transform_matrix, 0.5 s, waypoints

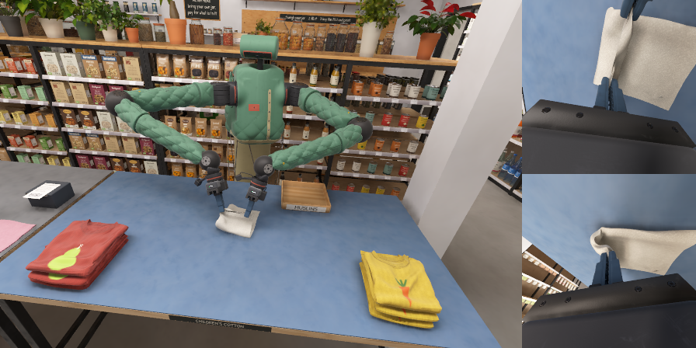R 761 -265 73, 48 20 -85, -85 33 -40, 2. L 805 -164 72, 29 -35 -89, -85 33 -40, 4. Base. Camera 1597 -281 711, -85 18 -49, 18 98 5
right matrix: -0.200 -0.854 0.481 0.761 -0.923 0.329 0.200 -0.265 -0.329 -0.404 -0.854 0.073; gripper: 0.002
left matrix: -0.433 -0.854 0.288 0.805 -0.878 0.327 -0.349 -0.164 0.204 -0.404 -0.892 0.072; gripper: 0.004
base: 0.000 0.000 0.000

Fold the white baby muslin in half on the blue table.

right matrix: -0.159 -0.794 0.587 0.727 -0.938 0.307 0.161 -0.251 -0.308 -0.525 -0.794 0.045; gripper: 0.000
left matrix: -0.458 -0.798 0.390 0.772 -0.867 0.306 -0.392 -0.151 0.193 -0.518 -0.833 0.044; gripper: 0.006
